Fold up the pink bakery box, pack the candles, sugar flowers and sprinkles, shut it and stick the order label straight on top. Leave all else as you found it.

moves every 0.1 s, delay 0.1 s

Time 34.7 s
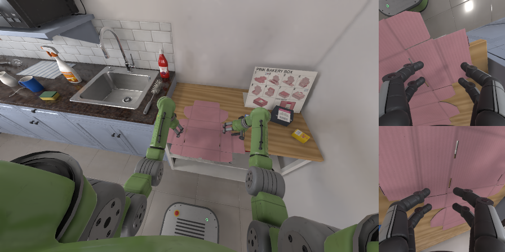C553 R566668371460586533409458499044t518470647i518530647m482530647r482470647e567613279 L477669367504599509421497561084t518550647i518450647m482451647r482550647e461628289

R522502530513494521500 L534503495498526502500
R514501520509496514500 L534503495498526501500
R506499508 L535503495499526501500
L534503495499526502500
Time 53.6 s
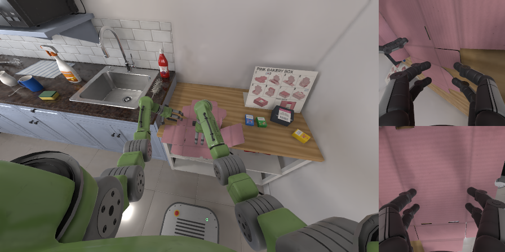C553 R517673362500600500484500401100t518442647i518558646m482558646r482442647e536618287 L480669397569570520429559538044t518530647i518470647m482471647r482530647e446620307

R500510502500497500500
R500519504500494500500
R501517502
R501509500
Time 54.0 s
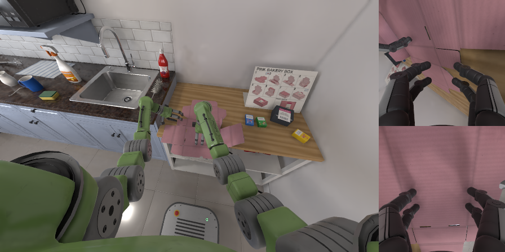C553 R517678364500600499489499401100t518442647i518558646m482558646r482443647e536618289 L480669397569570520429559538044t518530647i518470647m482471647r482530647e446620307

R501507498r500499500
R501508497r500498500
hold
Ri500500501r500497500
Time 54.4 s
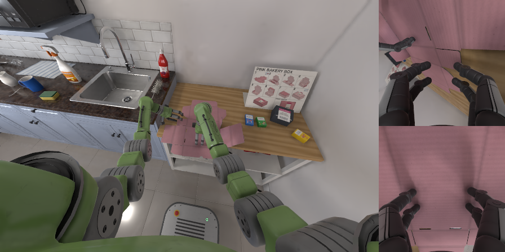C553 R517679365500600500489500401101t518442647i518558646m482559646r482444646e536618290 L480669398569570520429559538044t518530647i518470647m482471647r482530647e446620308

hold
R501508497m500499501
R501508497500500500500i500499501r500496500
R501508496503500500500m500498501r500495500 L500501499
R501508495507500499500 L499503499500499500500
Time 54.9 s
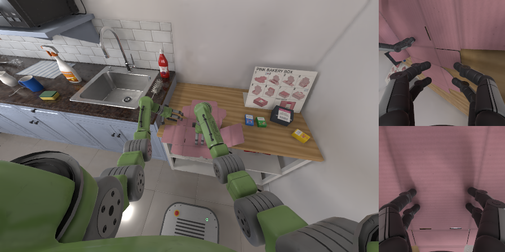C553 R517679365500600502489502401102t518442647i518559646m482559647r482443647e536619289 L480669397569570520429559538044t518530647i518470647m482471647r482530647e446620308

R501508494509500499500i500498501 L498504498500498500500
R501508494510500499500 L498504498501497501500
R501508495510500499500t501500499i500497501m500497500 L499504499
R501509495510500499500 L499504499500498500500
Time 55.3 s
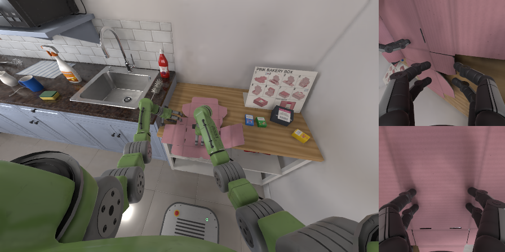C553 R517678364501599514490514402102t518441647i518559646m482559647r482440647e537624282 L479671397567570523427558536044t518530647i518470647m482471647r482530647e446622307

R501509495510500499500m500497500 L499505499500498500500
R501509496510500499500r500499500 L500504499500498500500
R501510497507500499500m500497501 L506502499
R502511498504500500500i500497502r500501500 L512501499
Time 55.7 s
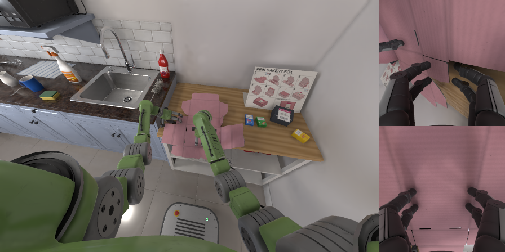C553 R517677364503597524490525404101t519442646i518559646m482558646r482440646e538628276 L479672397567570524427558535044t518530647i518470647m482471647r482530647e447623306

L515500499
L514500499
R502512499496500501500t499500501i500496502 L510499499499500501500
R502513500492500501500m500496501r500501501 L506498499
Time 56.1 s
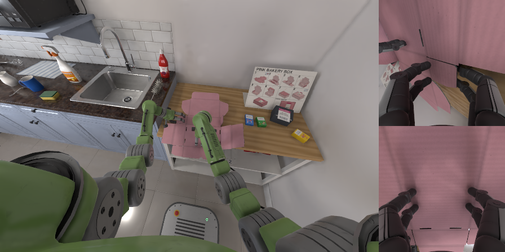C553 R517677364503597523490523403101t519442646i518559646m482558647r482440646e537627278 L484672397567571524426558534044t518530647i518470647m482471647r482530647e449624305

R502513501489500502500i500496502r500502501 L503496501499500501500
R502513500489500502500r500502501 L503496501498499500500
R502512500489500502500r500503501 L503495501
R502512499489500501500 L503494500498500501500
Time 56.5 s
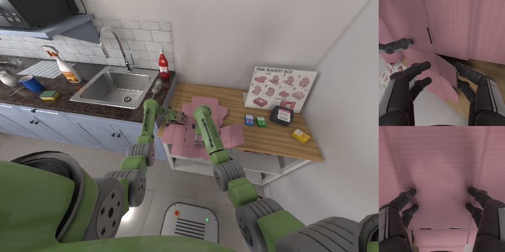C553 R517678365501600506489506401101t518442647i518559647m482559647r482441647e536620287 L485671396566571523426559532044t518530647i518470647m482471647r482531647e449623305

R501511498493500501500t500503500i500493501m500493501r500506501 L510488499496500502500r500498500
Rt500509500i500486501m500486501r500514501 L518481499493500503500
R501509495t500514500i500478500m500479500r500521501 L525481499492499504500
Ri500479501m500480501r500520501 L529486499493499504500r500497499
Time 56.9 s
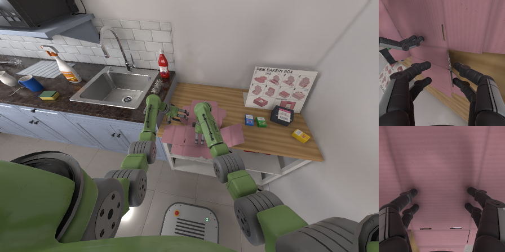C553 R517679365500600500489500401090t518448647i518554647m482553647r482446647e536618290 L491665396563576517423558527044t518530647i518470647m482471647r482532647e453619308

Rt500504500i500488501m500490501r500512501 L531492499494499505500
Rt500496500i500498501m500500501r500503501 L531498498495499506500r500497499
Rt500493500i500501500m500504500r500499500 L531504498497499507500
Rt500494499i500505499m500508499r500494499 L530510497498498508500t500499500r500499500
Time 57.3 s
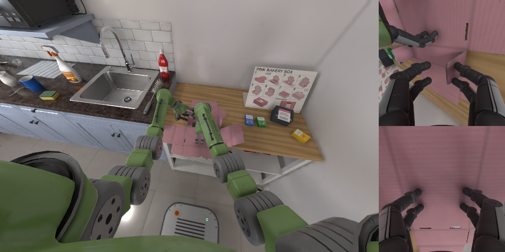C553 R516679365499600500489500401083t518450647i518549647m482547647r482452647e536617290 L504664395556582513418553522045t518531647i518470647m482470647r482529646e460616311

Rt500492499i500511499m500514499r500487499 L526516497497498508500r500501500
Ri500512500m500516499r500485500 L522519498497498508500t500498500
Ri500513499m500516499r500485499 L516518498500499507500
Ri500513499m500508499r500488499 L509515498503499505500
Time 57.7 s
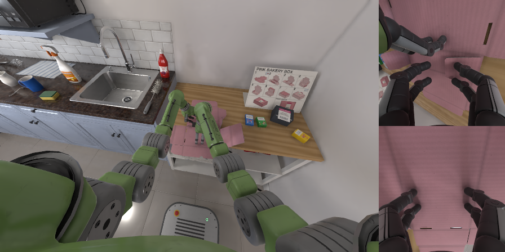C553 R516679365499600500490500401094t518443646i518553646m482561646r482442647e536617290 L513671394546588511412544518044t518530647i518470647m482470647r482530646e467614312

Ri500513499m500499500 L504509498503499503500
Ri500514499m500495501r500499500
Rr500502500
Rr500504501 L501503499500500499500
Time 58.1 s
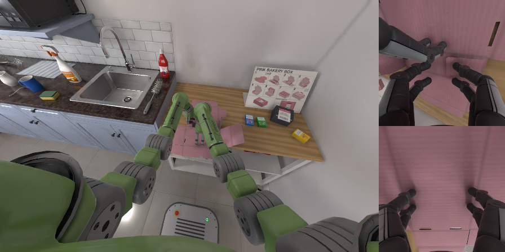C553 R517679365500600500490500401108t518441646i518565646m482561646r482435646e536618290 L513673395543589514411541519042t518528646i518470647m482470647r482530646e468615311

Ri500497501m500496501r500506501 Lt500502500
Rt501502501i500493501m500495501r500506501 L499501499500500498500
Ri500492501r500507501 L492488500498501495500
Rt501503501i500493501m500494501r500507501 L482474501495502491500t501502501
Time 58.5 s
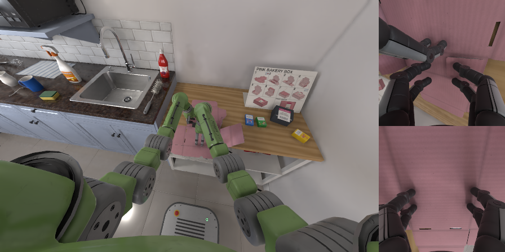C553 R516679365499600500490500401107t518440646i518563646m482561646r482439646e536618290 L512672394546588513412543519043t518529646i518470647m482470647r482530646e466615311

Ri500493501m500493501r500507501 L466470504495502489500
Rt500504501i500493501 L454478503495502489500
Ri500492501m500492501 L454488490495501490500
Ri500491501m500492502r500507502 L461495474495501492500t499499500e476514484
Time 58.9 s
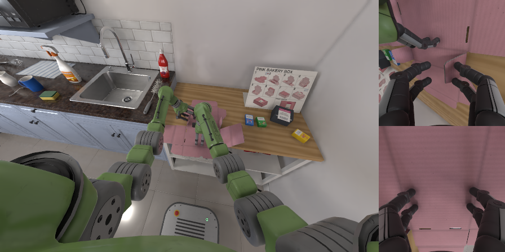C553 R517679365500600500490500401105t519441646i518562646m482561646r482440646e536618290 L496662394559581506420557517045t519531647i518470647m482470647r482530646e456613313

Rt500504501m500491502 L470502459495501494500e482524471
Ri500491502r500507502 L475505451495501495500e486526465
Rm500491502 L477508446494501496500
Rm500490502 L477509446494501496500
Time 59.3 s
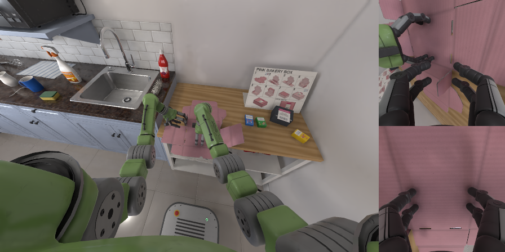C553 R516680365499600500490500401101t519442647i518559646m482560646r482440647e536618290 L485664375565576501424564514044t518530647i518470647m482470647r482530646e450624298

Rt500504500r500508501 L477509447495501495500
L477509447495501495500
Ri500492501r500509501 L478510448494501495500
L480514452494502496500
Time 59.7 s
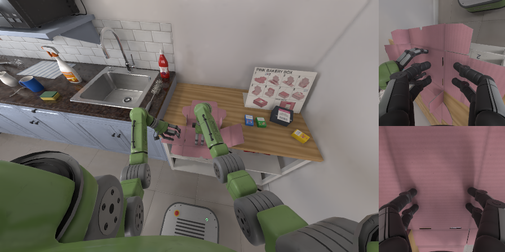C553 R517680365499600500490500401099t519443647i518559646m482559647r482441646e536618290 L475668353570572496429570509044t518530647i518470647m482470647r482530646e447630281

Rm500490501 L486527464496502497500
Rt500501500 L493538478
Ri500493502 L503532488
Rr500508502 L511517494
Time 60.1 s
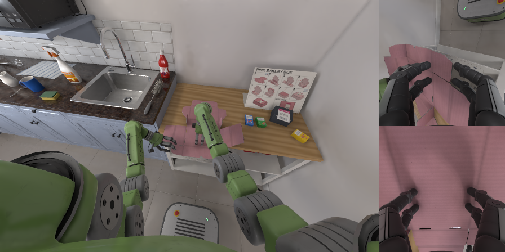C553 R517680365499600500490500401098t519444647i518558646m482557646r482442646e536618291 L472680342572569492431572508044t518530647i518470647m482470647r482530646e447634273

Rt500499500 L516505497
L516499498
Rt500498500m500494501 L512487498500500501500
Rm500495501 L507476499500499502500
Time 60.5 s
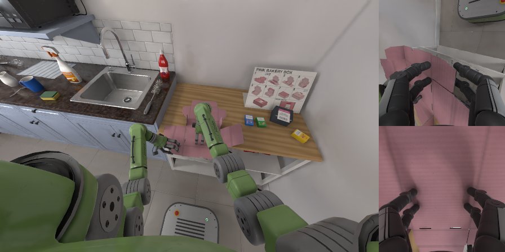C553 R516680365499600500490500401099t519443647i518558647m482555647r482442647e536618291 L477679341571570492431572508044t518530647i518470647m482470647r482530646e449635271

Rm500496501 L509470500500500503500
Rr500507501 L513472499500500504500
Ri500493501m500497501 L519475498501500505500
L523479497501500506500t501499499r500499500
